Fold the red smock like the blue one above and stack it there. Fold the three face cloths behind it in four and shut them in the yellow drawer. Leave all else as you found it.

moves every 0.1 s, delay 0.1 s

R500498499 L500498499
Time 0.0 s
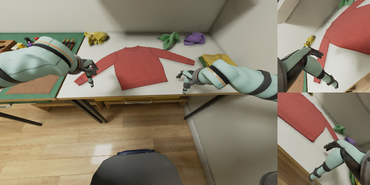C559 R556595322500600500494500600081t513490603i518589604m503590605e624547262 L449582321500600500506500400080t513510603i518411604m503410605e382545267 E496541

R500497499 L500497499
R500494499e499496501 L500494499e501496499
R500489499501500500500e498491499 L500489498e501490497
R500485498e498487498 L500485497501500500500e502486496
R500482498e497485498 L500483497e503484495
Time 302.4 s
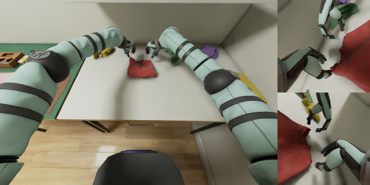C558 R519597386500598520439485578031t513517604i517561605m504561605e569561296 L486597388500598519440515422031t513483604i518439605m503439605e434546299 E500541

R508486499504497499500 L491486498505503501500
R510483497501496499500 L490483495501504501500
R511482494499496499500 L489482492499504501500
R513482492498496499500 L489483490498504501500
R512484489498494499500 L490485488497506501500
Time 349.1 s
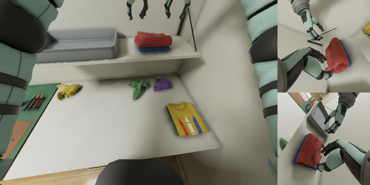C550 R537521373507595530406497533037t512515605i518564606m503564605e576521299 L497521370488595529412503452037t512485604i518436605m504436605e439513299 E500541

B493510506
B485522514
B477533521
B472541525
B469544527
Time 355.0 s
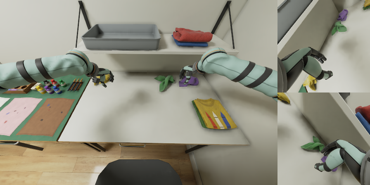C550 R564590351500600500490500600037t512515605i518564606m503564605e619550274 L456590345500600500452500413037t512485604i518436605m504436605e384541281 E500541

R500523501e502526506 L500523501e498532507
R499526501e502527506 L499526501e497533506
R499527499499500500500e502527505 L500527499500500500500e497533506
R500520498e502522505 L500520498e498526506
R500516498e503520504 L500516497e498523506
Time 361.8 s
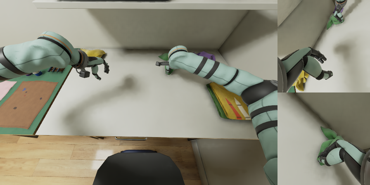C558 R545606355500600500530500595000t511534604i518539604m503542604e597562286 L456582327500600500452500412037t512485604i518436605m504436605e380541270 E500541

R501501499
Rt508540473m502486493
hold
hold
Rm502486492
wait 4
R499491494
R497484489
R495478485
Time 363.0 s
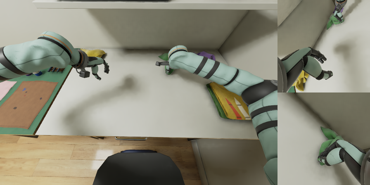C558 R544605354500600499530501595000t511535604i518537604m503542604e597561286 L456582327500600500452500412037t512485604i518436605m504436605e380541270 E500541

R493475481500498500500
R491474478500495500500
R490475476500493500500
R489476474500493500500
R488477473499492500500
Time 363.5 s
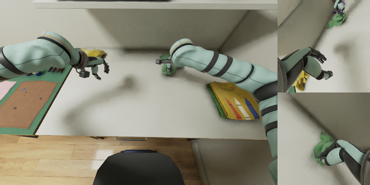C558 R540593344500600501524499597000t511535604i518537604m503542604e600555285 L456582327500600500452500412037t512485604i518436605m504436605e380541270 E500541

R489476474499492500500
R489474476500492501500
R490471479501492501500
R491469482502492500500
R492467484503493500500
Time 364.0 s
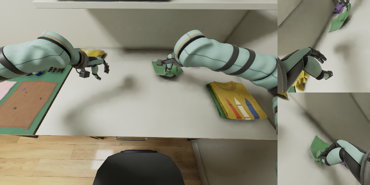C558 R534580331499600502509498600000t511536604i518537604m503542604e603547284 L456582327500600500452500412037t512485604i518436605m504436605e380541270 E500541

R492466485503493500500
R493465486503493500500
R493465487503493500500
R494465489503493500500
R495465490503493500500
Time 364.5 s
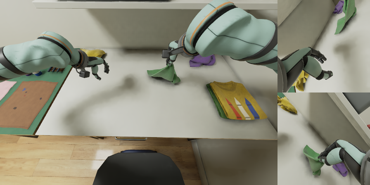C558 R529560324499600509494491599000t511536604i518537604m503542604e603533283 L456582327500600500452500412037t512485604i518436605m504436605e380541270 E500541

R495464491503494501500
R496464493503495501500
R497464495503495501500e496489500
R498464495503494500500e496490500
R498465496503494500500e496490500
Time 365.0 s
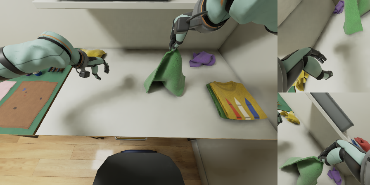C558 R527542321497599514485486598000t511536604i518537604m503542604e602526282 L456582327500600500452500412037t512485604i518436605m504436605e380541270 E500541

R498467496503495501500e495490500
R498472496503496501500
R498477497503497501500
R499486498
R500495498
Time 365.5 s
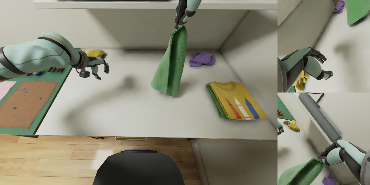C558 R525526319495598519477480595000t511536604i518537604m503542604e600520281 L456582327500600500452500412037t512485604i518436605m504436605e380541270 E500541

hold
hold
hold
hold
R501499498
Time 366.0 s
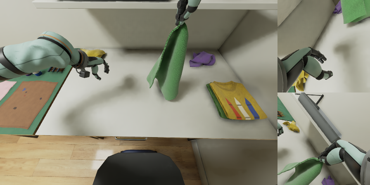C558 R525525319494598519477480595000t511536604i518537604m503542605e600519281 L456582327500600500452500412037t512485604i518436605m504436605e380541270 E500541

hold
hold
hold
hold
hold
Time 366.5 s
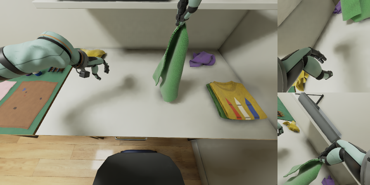C558 R525525319494598519477480595000t511536604i518537604m503542605e600519281 L456582327500600500452500412037t512485604i518436605m504436605e380541270 E500541

hold
hold
hold
hold
hold
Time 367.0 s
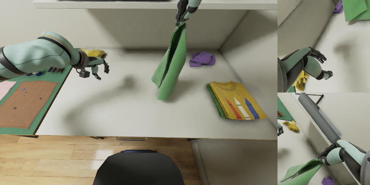C558 R525525319494598519477480595000t511536604i518537604m503542605e600519281 L456582327500600500452500412037t512485604i518436605m504436605e380541270 E500541

hold
hold
hold
hold
hold
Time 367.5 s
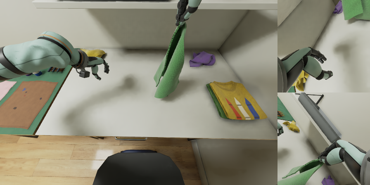C558 R525525319494598519477480595000t511536604i518537604m503542605e600519281 L456582327500600500452500412037t512485604i518436605m504436605e380541270 E500541

hold
hold
hold
hold
hold
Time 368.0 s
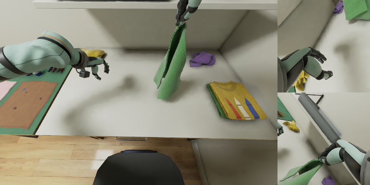C558 R525525319494598519477480595000t511536604i518537604m503542605e600519281 L456582327500600500452500412037t512485604i518436605m504436605e380541270 E500541

hold
hold
hold
hold
hold
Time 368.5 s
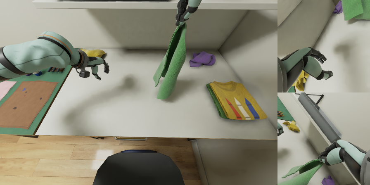C558 R525525319494598519477480595000t511536604i518537604m503542605e600519281 L456582327500600500452500412037t512485604i518436605m504436605e380541270 E500541

hold
hold
hold
hold
hold
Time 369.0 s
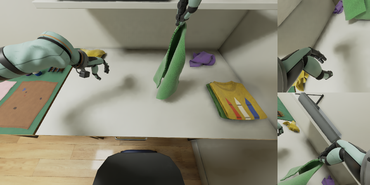C558 R525525319494598519477480595000t511536604i518537604m503542605e600519281 L456582327500600500452500412037t512485604i518436605m504436605e380541270 E500541

hold
hold
hold
hold
hold
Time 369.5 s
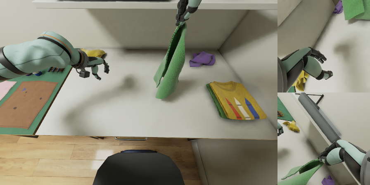C558 R525525319494598519477480595000t511536604i518537604m503542605e600519281 L456582327500600500452500412037t512485604i518436605m504436605e380541270 E500541

hold
hold
hold
hold
hold
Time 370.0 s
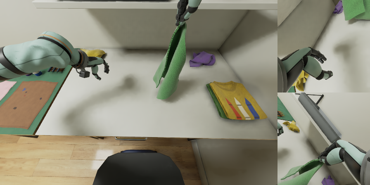C558 R525525319494598519477480595000t511536604i518537604m503542605e600519281 L456582327500600500452500412037t512485604i518436605m504436605e380541270 E500541

hold
hold
hold
hold
hold
R500496500500501500500 L501497498500499498500
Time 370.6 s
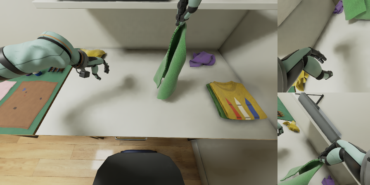C558 R525525319494598519477480595000t511536604i518537604m503542605e600519281 L456582327500600500452500412037t512485604i518436605m504436605e380541270 E500541

R499494500499504500500 L502496498500497496500
R498492500498506500500 L503495498500496494500
R498491501498508499500 L503495498500495492500
R498491502499509499500 L503495497499494492500
R498490502499509500500 L503494497499494492500
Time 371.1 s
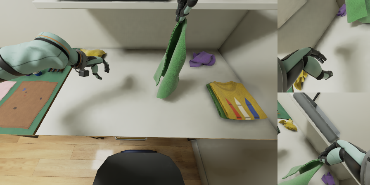C558 R525522320497599517487483598000t511536604i518537604m503542605e596512281 L458580326510599500458504409037t512485604i518436605m504436605e379541268 E500541

R499490501498508500500 L504494497500495491500
R499490501498508500500 L504494497500495491500
R498490501499509500500 L503494497500494492500
R498490501499509500500 L503495497499494492500
R499490502498509500500 L504495497499494491500
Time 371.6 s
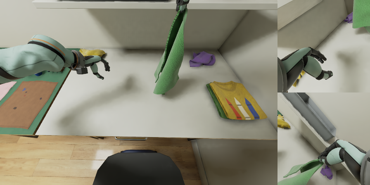C558 R524518321500599514501486599000t511536604i518537604m503543605e592506280 L460578325525597501468509406037t512485604i518436605m504436605e377541265 E500541

R499490502498509500500m502485491 L504494498500494492500
R498491501499509499500 L504494497500495492500
R498492501499509499500 L504495497500495491500
R499494500499509500500 L504494497500494491500
R499495500499509501500 L504494497499494492500
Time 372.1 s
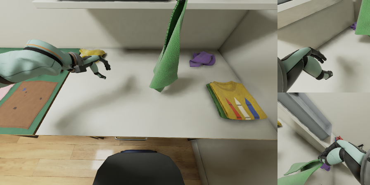C558 R523514323502599510518490598000t510536604i518537604m503543605e586498278 L462576324540591503481512403037t512485604i518436605m504436605e375542263 E500541

R499497500499509501500 L505495497499495492500
R500498500499509501500 L505495497500495492500
R500498500499509501500 L504495497500494491500
R499498499500509500500 L504495497499494491500
R499498500500509500500 L505495496499495492500
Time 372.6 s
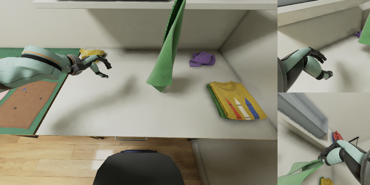C558 R522513324503600507537492593000t510536604i518537603m503543605e580491275 L465573323555583508495513401037t512485604i518436605m504436605e374544261 E500541

R499498500499509501500 L507495497500496491500
R499498500499509501500 L508496497500496491500
R500498500499509501500 L507495497499496491500
R500498499499509501500 L507495497499497490500
R499498499500509500500 L509496496500497490500
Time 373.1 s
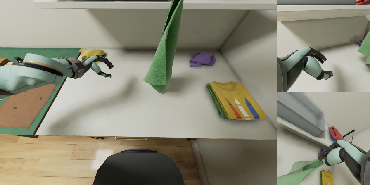C558 R521513324502600505553495585000t510537603i518536603m503543605e575487273 L469571322568572511505511401037t512485604i518436605m504436605e374548260 E500541

R499498500500509500500 L509496496500496491500
R500498500499509501500 L508496497499496491500
R500498500499509501500 L508496497499497490500
R500498500499509501500e487492495 L509497496500497490500
R500498499499509501500 L509496496500497491500
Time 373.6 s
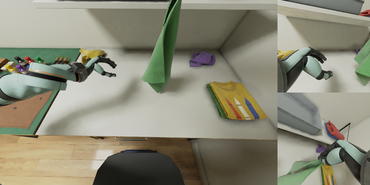C558 R520513325502600503565497576000t510537603i517536603m503543605e570484272 L473569321579560515513508401037t512485604i518436605m504436605e375553261 E500541

R500498499500509500500 L508496496499497491500
R499498500500509500500 L509496497499496490500
R499498500499509501500 L509496497499496490500
R500498500499509501500 L508496497499497491500
R500498500500508501500 L508497496500497491500
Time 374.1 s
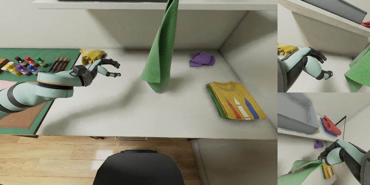C558 R519513325501600501578499563000t510537603i517536603m503543605e563480269 L478568320587545520521503402037t512485604i518436605m504436605e377563262 E500541

R500498499500507500500 L507497497500497493500
R501499498499505500500i497480486 L506496497500498495500
L504497498500499497500e503504502
R502498499
hold
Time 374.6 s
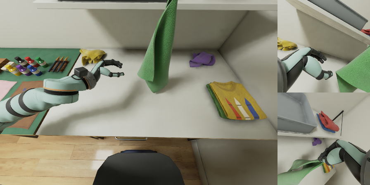C558 R519513326500600500584500554000t509538603i517533602m503544606e559479268 L481566319591534523525500403037t512485604i518436605m504436605e380571262 E500541

L501499499
hold
hold
hold
hold
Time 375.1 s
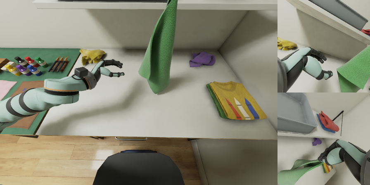C558 R519512326500600500584500555000t509538603i517533602m503544606e558479268 L481566319591534523525500403037t512485604i518436605m504436605e380571262 E500541

R501499499500501500500
hold
hold
R501498498m502483490
hold
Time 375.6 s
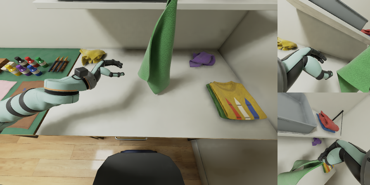C558 R519513326501600499584500554000t509538603i517533602m502544606e558479268 L481566319591534523525500403037t512485604i518436605m504436605e380571262 E500541

hold
hold
hold
hold
hold
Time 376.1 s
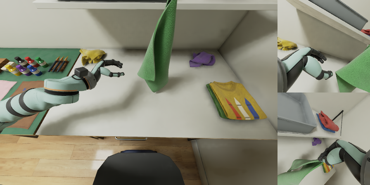C558 R519512326501600499584500554000t509538603i517533602m503544606e558479268 L481566319591534523525500403037t512485604i518436605m504436605e380571262 E500541

hold
hold
hold
hold
hold
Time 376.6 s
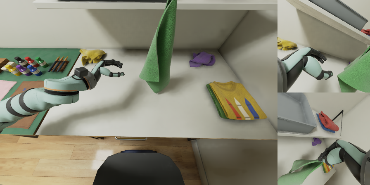C558 R519512326501600499584500554000t509538603i517533602m503544606e558479268 L481566319591534523525500403037t512485604i518436605m504436605e380571262 E500541

hold
hold
hold
hold
hold
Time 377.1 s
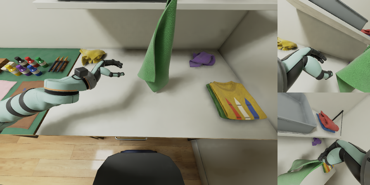C558 R519512326501600499584500554000t509538603i517533602m503544606e558479268 L481566319591534523525500403037t512485604i518436605m504436605e380571262 E500541

hold
hold
hold
hold
hold
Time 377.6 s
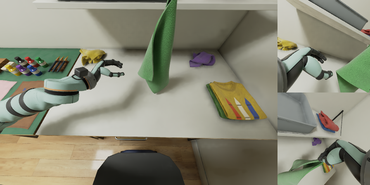C558 R519512326501600499584500554000t509538603i517533602m503544606e558479268 L481566319591534523525500403037t512485604i518436605m504436605e380571262 E500541

hold
hold
hold
hold
hold
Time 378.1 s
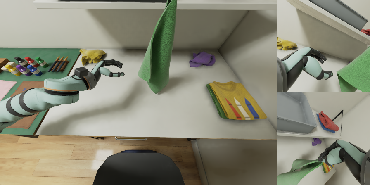C558 R519512326501600499584500554000t509538603i517533602m503544606e558479268 L481566319591534523525500403037t512485604i518436605m504436605e380571262 E500541

hold
hold
hold
hold
hold
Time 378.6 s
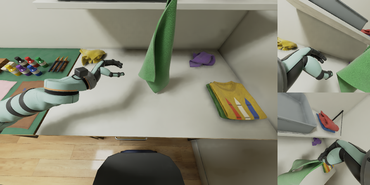C558 R519512326501600499584500554000t509538603i517533602m503544606e558479268 L481566319591534523525500403037t512485604i518436605m504436605e380571262 E500541

hold
hold
hold
hold
hold
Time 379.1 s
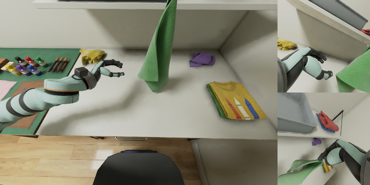C558 R519512326501600499584500554000t509538603i517533602m503544606e558479268 L481566319591534523525500403037t512485604i518436605m504436605e380571262 E500541

hold
hold
hold
hold
hold
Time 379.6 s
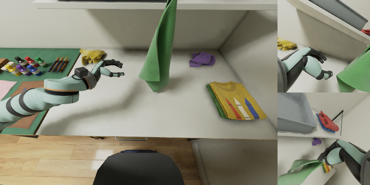C558 R519512326501600499584500554000t509538603i517533602m503544606e558479268 L481566319591534523525500403037t512485604i518436605m504436605e380571262 E500541

hold
hold
hold
hold
hold
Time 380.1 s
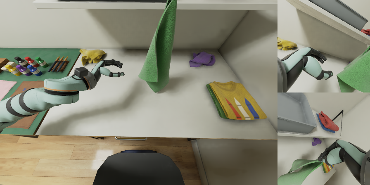C558 R519512326501600499584500554000t509538603i517533602m503544606e558479268 L481566319591534523525500403037t512485604i518436605m504436605e380571262 E500541

hold
hold
hold
hold
hold
